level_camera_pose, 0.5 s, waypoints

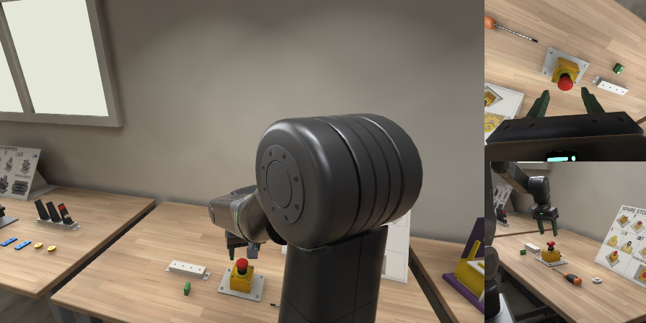R 4 492 543, -6 96 29, -98 0 -22, 62. Base. Camera 639, 0 34 94, 100 0 0
R501623386494596529402500478062 B500500500

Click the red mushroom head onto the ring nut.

R504609373494596529402500478067
